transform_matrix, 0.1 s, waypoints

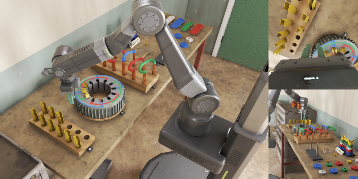R 551 265 126, 0 -1 -100, 59 -80 1, 24. Base. Camera -65 776 891, 37 -64 -67, -84 -54 5
matrix: 0.804 0.594 -0.001 0.551 0.594 -0.804 -0.007 0.265 -0.005 0.005 -1.000 0.126; gripper: 0.024
base: 0.000 0.000 0.000

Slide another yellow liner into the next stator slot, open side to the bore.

matrix: 0.998 0.059 -0.004 0.561 0.059 -0.998 -0.001 0.332 -0.004 0.001 -1.000 0.122
base: 0.001 -0.001 0.001
